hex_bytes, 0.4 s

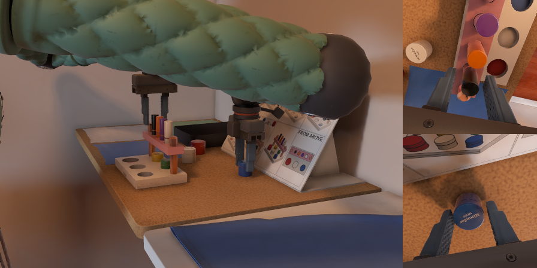R 112 324 1100, -1 100 0, 38 0 -92, 44. L -122 222 1166, 0 100 0, -92 0 -40, 38. Base. Camera 354, 0 22 98, 100 0 0

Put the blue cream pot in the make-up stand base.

8027FB7F8800800800B07800800800800800800A79800800800
